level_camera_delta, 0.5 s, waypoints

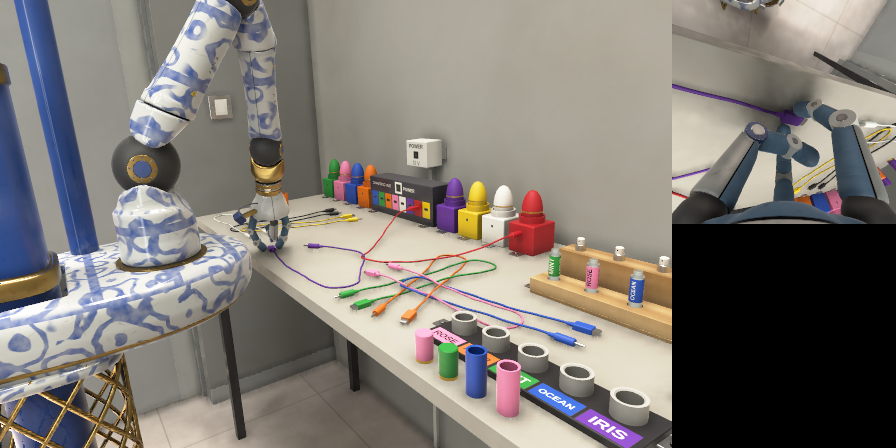R -179 345 1112, -9 97 25, -31 -26 91, 31, tips 0 28 102, 18 11 146, -18 10 146. Base. Camera 360, -2 26 97, 100 7 0

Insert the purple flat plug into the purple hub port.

R500500500500500500492t500500500i495497500m505497500 B500500500
